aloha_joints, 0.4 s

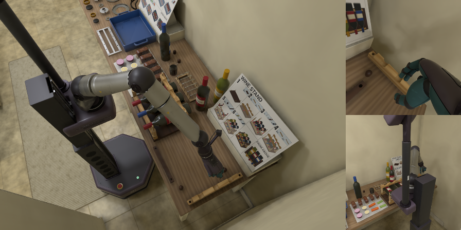R joints 44 61 -11 71 -22 18 49, 463 -536 154, -1 3 -100, 24 -97 -3, 38, tips 15 20 124, 24 73 125, 7 73 125, -10 40 66, -21 39 59. Torso joints 872. Base. Camera 165 -731 1255, 20 44 -87, 90 -45 -2
[0.767, 1.065, -0.191, 1.248, -0.388, 0.315, 0.852, 0.40, 0.015, 0.020, 0.124, 0.024, 0.073, 0.125, 0.007, 0.073, 0.125, -0.010, 0.040, 0.066, -0.021, 0.039, 0.059, 0.872, 0.000, 0.000, 0.000]

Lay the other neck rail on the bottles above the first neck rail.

[0.785, 1.326, -0.307, 0.910, -0.311, 0.450, 1.022, 0.40, 0.015, 0.020, 0.124, 0.024, 0.073, 0.125, 0.006, 0.073, 0.125, -0.010, 0.040, 0.066, -0.021, 0.039, 0.059, 0.872, 0.000, 0.000, 0.000]
